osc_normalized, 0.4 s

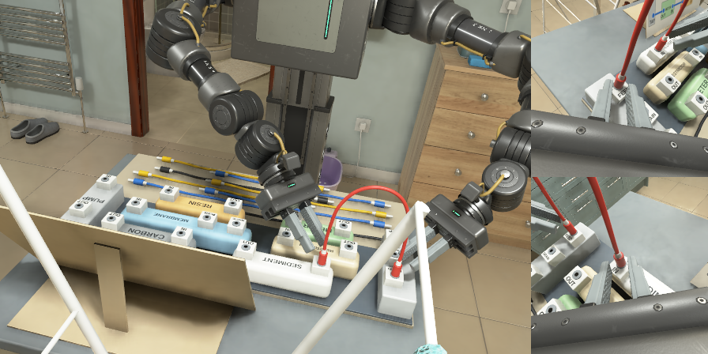R 699 174 110, 50 67 -55, 80 -59 0, 23. L 681 344 109, 54 -64 -55, -76 -65 1, 19. Base. Camera 1370 210 648, -83 -17 -53, -25 96 9

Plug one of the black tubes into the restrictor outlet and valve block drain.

[-0.279, -0.401, 0.123, -0.323, 0.212, 0.184, 0.58, -0.300, 0.226, 0.121, 0.334, 0.248, -0.186, 0.65, 0.000, 0.000, 0.000]
